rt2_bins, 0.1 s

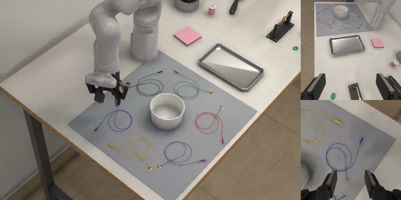R 173 -642 106, 0 0 -100, -89 -46 0, 50. L 415 72 245, -28 -69 -66, -95 27 12, 85. Camera 900 -1356 1322, -39 50 -77, 76 65 3

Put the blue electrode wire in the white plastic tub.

0 128 129 120 128 128 128 105 128 128 128 128 128 128 0
